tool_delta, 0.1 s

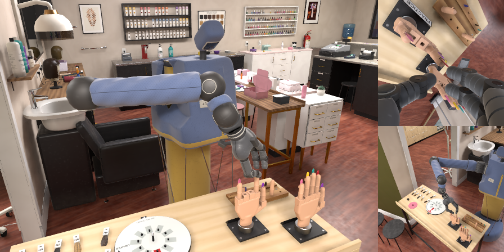R 230 494 844, 48 84 24, 40 -45 80, 14, tips 0 -19 176, 15 18 178, -15 18 178. Base. Camera 767, -1 36 93, 100 2 0

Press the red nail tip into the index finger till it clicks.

R502496506500500500499t500500500i500500500m500500500 B500500500
